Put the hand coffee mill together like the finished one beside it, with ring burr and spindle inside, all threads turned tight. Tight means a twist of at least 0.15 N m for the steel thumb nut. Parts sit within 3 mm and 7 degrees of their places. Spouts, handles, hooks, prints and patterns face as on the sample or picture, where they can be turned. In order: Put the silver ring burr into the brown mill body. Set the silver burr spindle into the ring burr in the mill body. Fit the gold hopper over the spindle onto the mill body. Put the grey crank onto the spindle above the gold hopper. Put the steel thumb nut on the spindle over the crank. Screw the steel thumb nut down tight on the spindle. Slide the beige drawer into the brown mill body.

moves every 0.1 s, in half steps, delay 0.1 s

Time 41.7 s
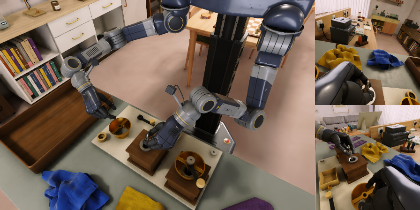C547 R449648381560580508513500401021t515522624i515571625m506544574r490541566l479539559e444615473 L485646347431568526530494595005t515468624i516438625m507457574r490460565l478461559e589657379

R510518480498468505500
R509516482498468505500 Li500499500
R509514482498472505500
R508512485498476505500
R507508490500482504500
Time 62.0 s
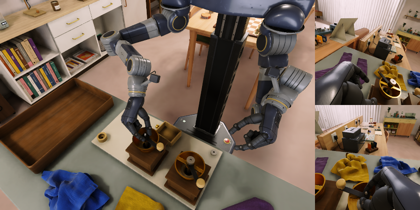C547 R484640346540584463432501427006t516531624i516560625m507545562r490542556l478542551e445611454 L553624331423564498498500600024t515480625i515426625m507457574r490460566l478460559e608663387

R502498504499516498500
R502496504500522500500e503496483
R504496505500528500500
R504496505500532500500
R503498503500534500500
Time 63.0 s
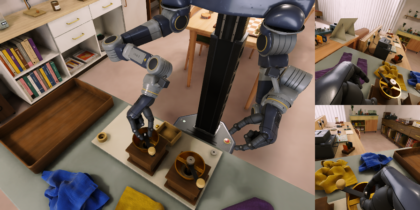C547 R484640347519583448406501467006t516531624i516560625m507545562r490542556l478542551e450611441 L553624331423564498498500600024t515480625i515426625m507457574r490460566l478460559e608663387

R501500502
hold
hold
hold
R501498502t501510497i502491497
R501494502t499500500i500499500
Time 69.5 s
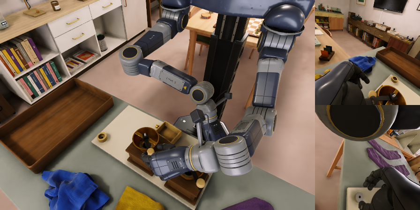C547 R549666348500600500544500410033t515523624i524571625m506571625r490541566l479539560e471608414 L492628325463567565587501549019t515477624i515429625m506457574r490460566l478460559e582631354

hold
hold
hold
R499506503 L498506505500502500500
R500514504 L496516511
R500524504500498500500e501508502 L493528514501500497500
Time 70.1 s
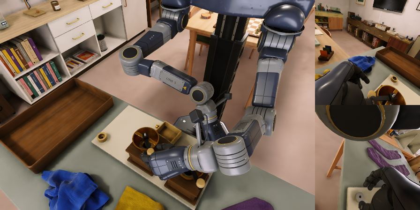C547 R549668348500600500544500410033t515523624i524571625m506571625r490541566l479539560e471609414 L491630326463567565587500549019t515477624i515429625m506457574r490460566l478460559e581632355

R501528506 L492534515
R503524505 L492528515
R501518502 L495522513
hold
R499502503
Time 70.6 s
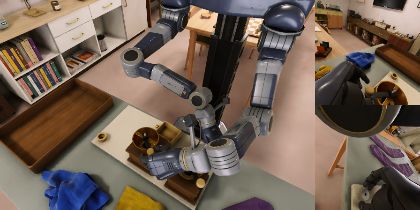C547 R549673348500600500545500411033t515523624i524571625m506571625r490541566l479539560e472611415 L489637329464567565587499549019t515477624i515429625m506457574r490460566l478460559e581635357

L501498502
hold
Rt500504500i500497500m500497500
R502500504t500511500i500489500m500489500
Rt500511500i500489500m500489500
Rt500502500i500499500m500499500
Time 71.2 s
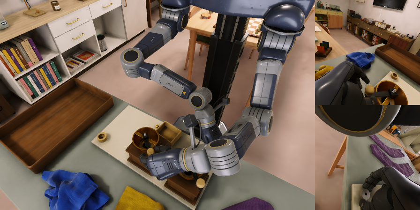C547 R549673349500600500545500411019t515530625i524563626m506564626r490541566l479539560e472612415 L490637329464567565587499549019t515477624i515429625m506457574r490460566l478460559e581636357

R501500502t501506498i499501499m500500499r500500498l500500498
Rt501511496i499498498m500498497r500500497l501500497
Rt501512496i499495498m499495497
R501500502498500501500t501511497i499492499m499493498r500500497l501501497
R501496502i499492498r500500497
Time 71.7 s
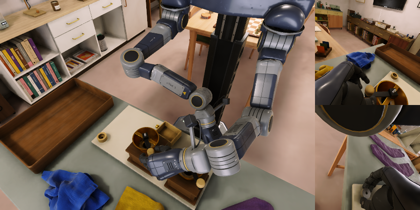C547 R549674348500600500545500411018t515532624i523565625m506565624r490540563l479539556e472612415 L490637329464567565587499549019t515477624i515429625m506457574r490460566l478460559e581636357

R500486504l500500498
R499474503500498500500i499494498r500500497l500500498
R494450501500490500500
R486428502500480500500t500512496r500501497l500501498e478456506
R468416502500472500500e469452514
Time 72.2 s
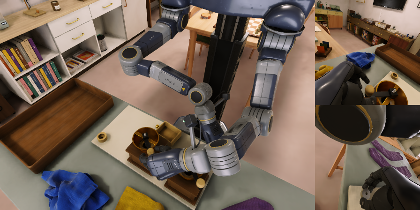C547 R548664349500600499552500414018t515531624i523564625m506564625r491541558l479540553e469606415 L490637329464567565587499549019t515477624i515429625m506457574r490460566l478460559e581636357

R452414500500468500500e466462522
R438420500500466500500r499501499l500501499e463476530
R429428500500464500500
R421436501500464500500
R416440499500466500500t501512497r500501499l500501499
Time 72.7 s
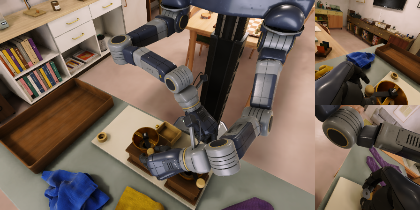C547 R531643348500600499576499435018t515531624i523564625m506564625r490542557l478541552e460600423 L489637329464567565587499549019t515477624i515429625m506457574r490460566l478460559e581636357

R413448498500466500500
R411452499500464500500e494490505
R407458499501464502500e498486501
R406462497501466502500e504482494
R404470498501466502500e508480490
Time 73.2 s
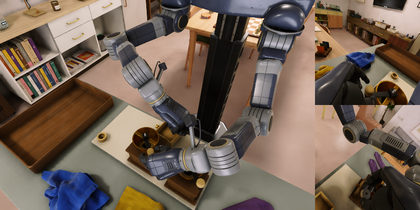C547 R508631348500600499591500459018t515531624i523564625m506564625r490543556l478542551e457598426 L489637329464567565587499549019t515477624i515429625m506457574r490460566l478460559e581635357

R404478498500466500500e515480480
R414494500500468500500e519484476
R429508500499472503500e522486472
R456518501499482503500
R481520502501492502500
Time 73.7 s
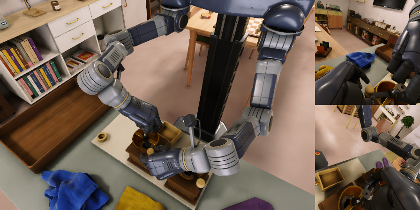C547 R485630347501600499599499487018t515531624i523564625m506564625r490543556l478542551e461594421 L489637329464567565587499549019t515477624i515429625m506457574r490460566l478460559e582636357

R495512503501496502500
R501504502
hold
hold
R501506502498500501500
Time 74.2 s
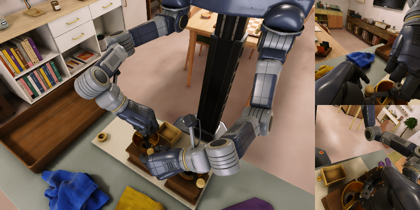C547 R484632347500600500599500489018t515531624i523564625m506564625r490543556l478542551e462595421 L489637329464567565587499549019t515477624i515429625m506457574r490460566l478460559e582636357

R501514502497500499500
R499518503
R499516503
R502510504
hold
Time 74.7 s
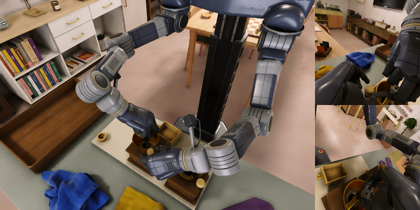C547 R484635347501600499599499489018t515531624i523564625m506564625r490543556l478542551e461597421 L489637329464567565587499549019t515477624i515429625m506457574r490460566l478460559e581636357

hold
hold
R501500502498530501500 Lt500499500
R501502502498562501500e454518557 Lt500494499i500505499m500500499r500500499l501500499
R500502504499584498500 Lt500499500i499500500m500499500r500501500l500501500
R500502504499594498500e452506573 Lt500495499i500505499m500500499r500500499l500500499
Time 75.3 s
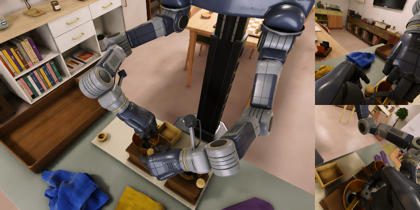C547 R484636347499600498592500460018t515531624i523564625m506564625r490543556l478542551e453600432 L489637329464567565587499549015t515474624i516431625m506457574r490460565l479461559e581636357

R501502502499596498500t500512497 Lt500501501i500501501m500500501r500500501l500500501
R503502501500594500500 Lt500498500i500503500r500499500l501500500
R503502503500590500500e483460534 Lt500502501i500499501r500500501
R503502503500586500500 L501500502
R503502501499584498500e501466497
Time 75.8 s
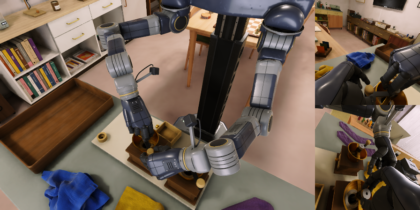C547 R484636347499600499530499405018t514531624i523563625m506564625r490543556l478542551e446592444 L489637329464567565587499549014t515474624i515432626m506457574r490460566l479461559e581636357

R503502501500584500500
R503504501500588500500
R503502501500594500500e533468443
R503502501500598500500
R500502500501600502500e556480421
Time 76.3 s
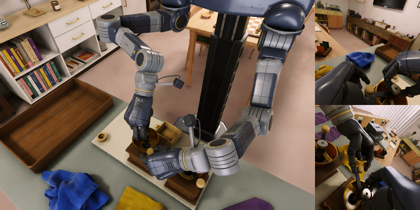C547 R484636347499600500450499413017t514531624i523563625m506564625r490543556l478542551e453584433 L489637329464567565587499549015t515475625i516431626m506457574r490460566l479461559e581636357

R500502500501602502500
R501502502501602502500e569502421
R501502502501598502500
R501504502503590501500e570500441
R502504504502576499500e563482455
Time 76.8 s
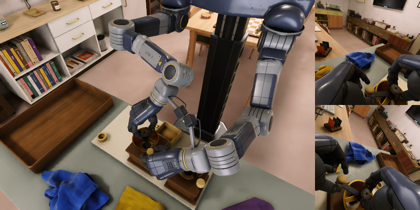C547 R484636346499600501401499487018t513531624i523563625m506564625r490543556l478542551e470583414 L489637329464567565587499549015t515475625i516431626m506457574r490460566l479461559e581636357

R502502504500546500500
hold
Rt502512497i500495499
R500502504
Rt502509497i500497499m500496498
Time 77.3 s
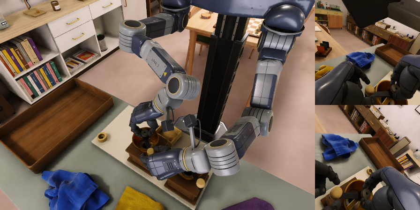C547 R484636346499600501401499515017t514531624i523563625m506564625r490543556l478542551e475581411 L489637329464567565587499549015t515475625i516431626m506457574r490460566l479461559e581636357

R499502503497494499500t500502500i499499500m500499500
R499502503497482499500t499499500i499501500m500501500
R499502503497456499500t499498500i499502500m500502500e466490527
R500502504499428498500t500497500i500504500m500504500
R500498504500408500500t500497500i500504500m500504500e437482560
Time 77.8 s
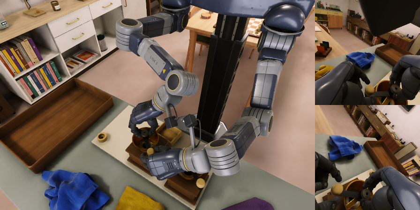C547 R484636346500600500400500499021t513529624i523565625m506565625r490543556l478542551e471580414 L489637329464567565587499549015t515475625i516431626m506457574r490460566l479461559e581636357

R500496504498396501500i500501500m500502500
R500498504500392500500e431500580
R502498504500392500500t501498500i501500500r500500503l501498502
R501498502499398498500i501501500r500499504l500499503e449520575
R501498502499404498500m501501500r500498507l501498506e462520562
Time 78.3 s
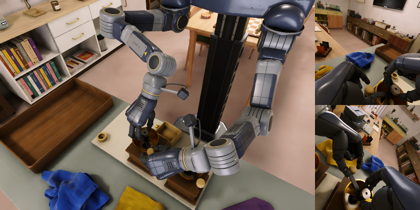C547 R484636347499600500443500418027t514526624i523567625m506569625r490543557l478542551e453579433 L489637329464567565587499549015t515475625i516431626m506457574r490460566l479461559e581636357

R501496502497410499500t501499500i500501500l500499504
R500498500497416499500r500501503e480546529
R498498501500418500500r500500502l500500502
R498498501500418500500r500500502
R500500500498416501500r500499502
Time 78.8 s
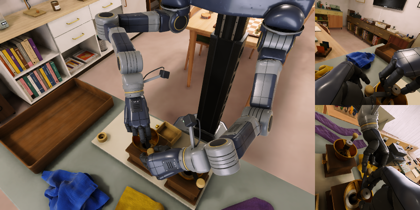C547 R484636347500600500530500405030t515524624i524569625m507570625r490541564l478540558e447592444 L489637329464567565587499549015t515475625i516431626m506457574r490460566l479461559e581636357

R502500499498410501500l500500501e525562453
R501500502500402500500
R502502504501400502500
R503498501499404503500
R503496501498422501500l501499501
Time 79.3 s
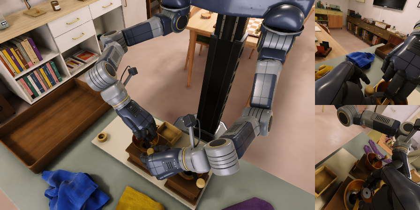C547 R484636347500600500593500462030t515524624i524569625m507570625r490540566l478540559e457599426 L489637329464567565587499549015t515475625i516431626m506457574r490460566l479461559e581636357

R503498503500458500500e537482456
hold
hold
hold
hold
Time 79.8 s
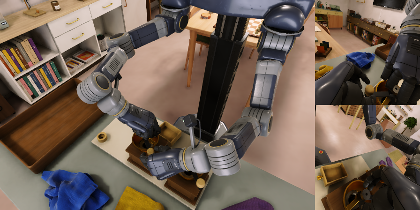C547 R484636347500600500599500488030t515524624i524569625m507570625r490540566l479539560e461597421 L489637329464567565587499549015t515475625i516431626m506457574r490460566l479461559e581636357

R498498501498504501500t500502500i500499500m500498500
R497498499498506501500t500510500i500490500m500490500
R498500501500506500500t500504499i500499500m500499500
R501500502500512500500t500502500i500499500m500499500
R502500504500538500500t500502499i500498499m500498499
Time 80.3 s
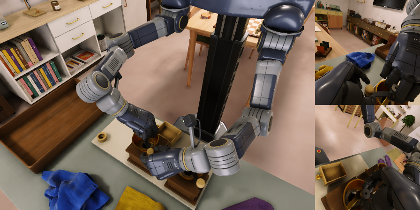C547 R483636346500600499599500485020t515529624i524565626m507564625r490540566l479539560e461597422 L489637329464567565587499549015t515475625i516431626m506457574r490460566l479461559e581636357

R502498504500566500500t501508498i499494499m500494499r500500498l500501498e454512559
R500498504500588500500t501510498i499493499m499494499r500500497l501500497
R502498504500598500500t501511498r500500497l501500497
R503498503499596498500t501512497i499493498m500495498r500500497l501500497e466482560
R503498503499590498500t502513496i499492498m500495498r500500497
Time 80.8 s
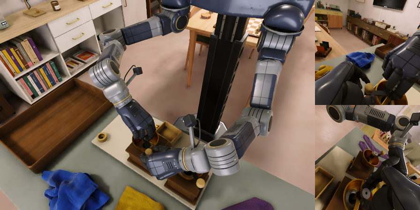C547 R483636347499600500564500423018t515531624i524564626m506563625r490540563l479539557e448598440 L489637329464567565587499549015t515475625i516431626m506457574r490460566l479461559e581636357

R503498503499586498500r500500497l500500498
R505498502499584498500r500500497l500500498
R504498500500582500500l500500498
R503500501500586500500r500501498l500501498
R503500501499592498500
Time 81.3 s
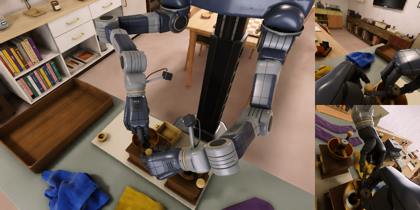C547 R484636347500600500490500400017t515531624i524564626m506563625r491540559l479539553e448586441 L489637329464567565587499549015t515475625i516431626m506457574r490460566l479461559e581636357

R503500501499598498500
R502500499502604499500r499501498l500501499e553478420
R502500499502610499500
R502500499500612500500
R503500501500608500500r500502499l500501499e576508421
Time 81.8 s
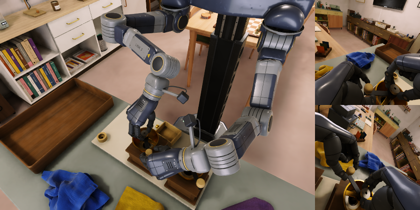C547 R484636346500600499413500451017t515531624i524564626m506563625r490542556l478541551e462582421 L489637329464567565587499549015t515475625i516431626m506457574r490460566l479461559e581636357

R502500504502600499500e576502432
R502500504502580499500e565494450
R502500504502542499500
hold
hold
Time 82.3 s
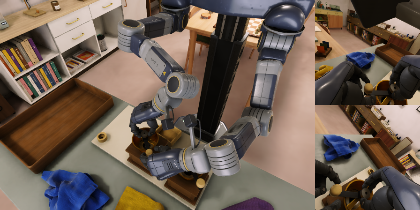C547 R484636346500600499401500515017t515531624i524564626m506563625r490543556l478542551e474581411 L490637329464567565587499549015t515475625i516431626m506457574r490460566l479461559e581636357

hold
hold
R501500502500494500500t501507498i499496499m500497499
R501498502500484500500t500501500i500499500m500499500
R499498503500458500500t500499500i500501500m500501500e473490522
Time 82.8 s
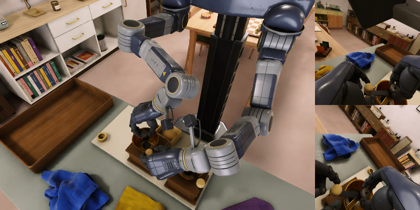C547 R484636346500600500401500512018t515531624i524564626m506563625r490543556l478542551e473581412 L489637329464567565587499549015t515475625i516431626m506457574r490460566l479461559e581636357

R499498503500432500500t500498500i500503500m500503500
R500500504500410500500t500497500i500504500m500504500e438484557
R500498504497396499500t500496500i500505500m500505500r500499502l500499501
R500498504499392498500i500503500r500498504l500498504e430502581
R502498504500392500500r500497505l501497504
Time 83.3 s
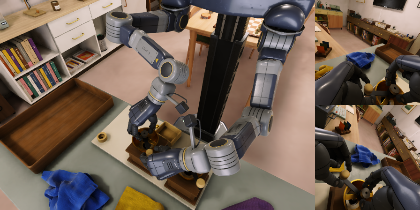C547 R484636347500600500420500440028t515526624i524569626m506568625r490542557l478541551e457578429 L489637329464567565587499549015t515475625i516431626m506457574r490460566l479461559e581636357

R501498502498398501500t500499500r500499506l501499505e449520575
R501498502497404499500t500499500e461516564
R501498502499410498500r500501503l500500503
R500498500499416498500r500500502
R500498500499418498500r500500502l500500502e490552511
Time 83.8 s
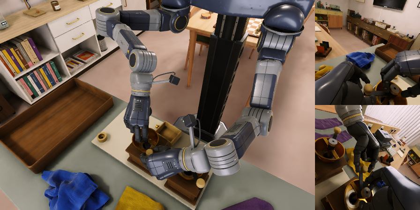C547 R484636347500600500499500400030t515525624i524570626m506569625r490541564l478539558e447586444 L489637329464567565587499549015t515475625i516431626m506457574r490460566l479461559e581636357

R498498501498418501500
R500498500498416501500r500499501
R501500502498412501500e523564454
R501500502499402503500
R501502502501398502500
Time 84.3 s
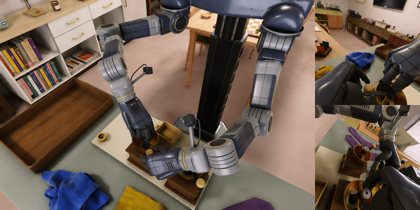C547 R484636347500600500571499429030t515525624i524570626m506569625r490540566l478539559e451600436 L489637329464567565587499549015t515475625i516431626m506457574r490460566l479461559e581635358

R503500501500402500500
R503496501498420501500
R501496502498456501500
hold
hold
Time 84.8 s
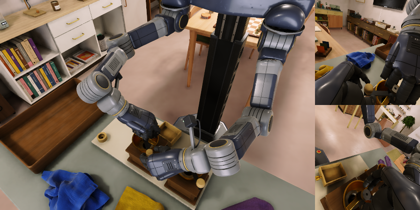C547 R484636346501600499599499488030t515524624i524570626m506569625r490540566l478539559e461598421 L489637329464567565587499549015t515475625i516431626m506457574r490460566l479461559e582636358

R500500504501500502500
hold
Rt500505500i499493499m500495500
R500500500500504500500t500510500m500490500
R498500501500506500500t500504500i500494500m500495500
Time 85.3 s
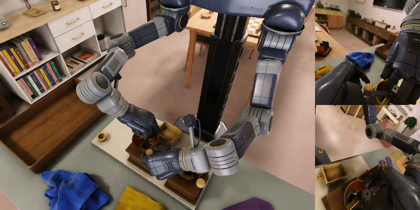C547 R484636346500600500599500488024t515527624i524566625m506566625r490540566l478539559e461597421 L489637329464567565587499549015t515475625i516431626m506457574r490460566l479461559e582635358

R499500503500508500500t500499500i500496500m501500500
R499500503500516500500t500502499i500500499m500498499e488500512
R501500502500544500500t501509498i499499499m500495498r500500499l501500499
R501498502498572501500t501513497i499497499m499493498r500500497l501500497
R500498504498590501500i499495499e448506577
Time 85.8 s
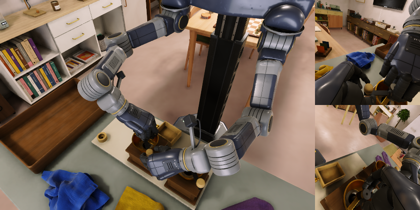C547 R483636346500600500593500463019t515530624i523564625m506564625r490540565l479539559e454600430 L489637329464567565587499549015t515475625i516431626m506457574r490460566l479461559e581636357

R503498505500598500500t501512496i499494498m500492497r500500497l501500497
R504498505499596498500t501513496i499493498m500491497r500500497
R505498502499590498500r500500497l500500498e480466538
R503498501499584498500r500500497l500500498
R503498503499582498500r500500497l500500498
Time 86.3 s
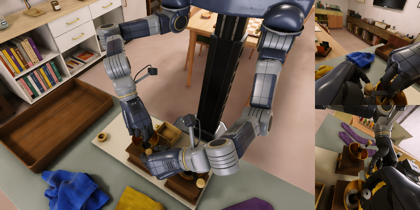C547 R484636347499600500540500408017t515531624i523563625m506563626r490540561l479540555e447595443 L489637329464567565587499549015t515475625i516431626m506457574r490460566l479461559e581636357

R503498503499584498500e509464482
R503500501502588499500i499494498r500501498l500501498
R503500501502592499500
R503500501500600500500t501511497i499496499m500493497e543468431
R503498501500606500500t501512497i499495499m500492497r499501499l500501499
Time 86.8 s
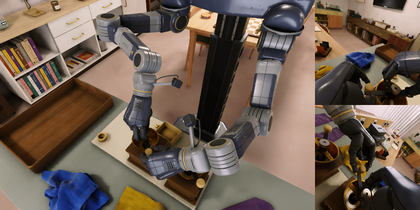C547 R484636347500600500462500408017t515531624i523563625m506563626r491540557l479540552e450585438 L489637329464567565587499549015t515475625i516431626m506457574r490460566l479461559e581636357

R502498499500610500500t501513497e566490414
R502500499500612500500t500513496r499502499
R501500502500606500500e574508426
R502500504500596500500e572502438
R502500504500570500500e559492455
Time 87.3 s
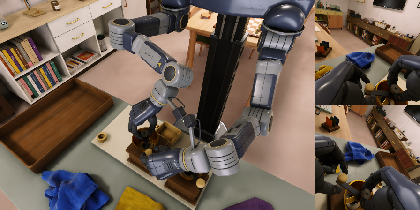C547 R484636346500600499400500492018t515531624i523563625m506563626r490542556l478541551e471582414 L489637329464567565587499549015t515475625i516431626m506457574r490460566l479461559e581636357

R502500504500534500500
hold
hold
hold
hold
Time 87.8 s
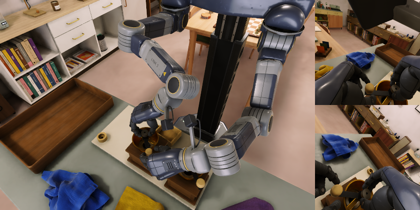C547 R484636347499600500401500515018t515531624i523563625m506563626r490542556l478541551e474581411 L489637329464567565587499549015t515475625i516431626m506457574r490460566l479461559e581636357

R501498502500494500500t500506498i500497499m500496498
R500498500500484500500t500499500i500501500m500501500
R499498503499458498500t500499500i500502500m500502500
R499498503499432498500t500498500i500503500m500503500e451482542
R500498504500410500500t500497500i500504500m500504500
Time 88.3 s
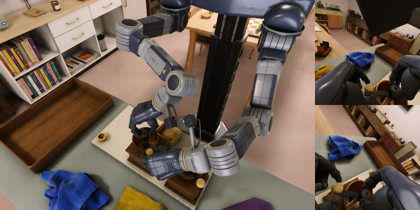C547 R484636346500600500400500493021t515529624i523565625m506565626r490542556l478541551e468579416 L490637329464567565587499549015t515475625i516431626m506457574r490460566l479461559e581636357

R500498504500396500500t500495500i500504500m500505500r500499502l500499501e432490571
R502498504500392500500t500497500m500503500r500499504l500499503
R501498502498392501500r501497505l501497504e438514580
R501500502497398499500r500499506l501499505
R499500503499404498500e460520565
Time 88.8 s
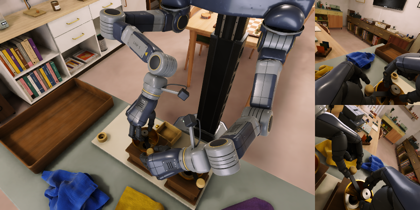C547 R484636347499600500450500414030t515525624i524569625m506570626r490540561l478539554e451581437 L489637329464567565587499549015t515475625i516431626m506457574r490460566l479461559e581636357

R499498503500410500500r500501503l500500502
R500496500500416500500r500500502l500500502
R500498500499418498500r500500502
R498500501499418498500l501500502e497558495
R501500502498416501500
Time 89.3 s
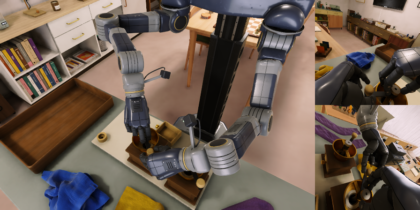C547 R484636347500600500529500404030t515524624i524569625m506570626r490540565l478539558e447592443 L489637329464567565587499549015t515475625i516431626m506457574r490460566l479461559e581636357

R503500501498410501500e524560456
R501500502501404502500
R501502502501400502500
R502500499498402501500
R503498501498418501500
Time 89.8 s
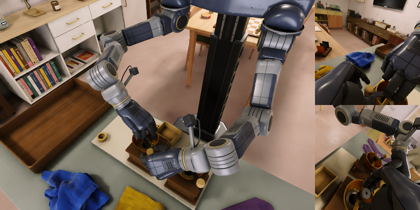C547 R484636347500600500592500460030t515524624i524569625m506570626r490540566l479539559e457599426 L489637329464567565587499549015t515475625i516431626m506457574r490460566l479461559e581636358

R502496504498456501500
R500498504500486500500
hold
R499498503
hold
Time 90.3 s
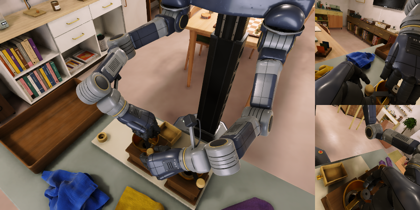C547 R484636347501600500599499489030t515524624i524569625m506570626r490540566l479539559e462598421 L489637329464567565587499549015t515475625i516431626m506457574r490460566l479461559e581636358

R501500502499502503500t500505500i500495500m500494499
R499500503499504503500t500510500i500490500
R497500503500506500500t500504500i500495500m500495500
R499498503500508500500t500499500i500499500m500496500e495494504
R502500504500516500500t500502499i500497499m500499500
